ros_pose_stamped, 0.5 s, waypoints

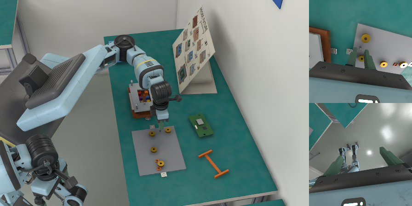R 328 -281 347, 0 0 -100, 0 -100 0, 110. L 469 345 50, 0 0 -100, 47 -88 0, 22. Base. Camera 785 -789 1337, -21 68 -70, 96 29 0
right_pose: {position: {x: 0.3283, y: -0.2808, z: 0.3470}, orientation: {x: 1.000, y: 0.000, z: 0.000, w: 0.000}}
right_gripper: {position: 0.1100}
left_pose: {position: {x: 0.4686, y: 0.3450, z: 0.0500}, orientation: {x: 0.971, y: 0.241, z: 0.000, w: 0.001}}
left_gripper: {position: 0.0217}
base: {forward: 0.0000, left: 0.0000, turn_left: 0.000}

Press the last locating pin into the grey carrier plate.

right_pose: {position: {x: 0.3283, y: -0.2807, z: 0.3470}, orientation: {x: 1.000, y: 0.000, z: 0.000, w: 0.000}}
left_pose: {position: {x: 0.4686, y: 0.3450, z: 0.0320}, orientation: {x: 0.971, y: 0.240, z: -0.001, w: 0.000}}
base: {forward: 0.0000, left: 0.0001, turn_left: 0.000}
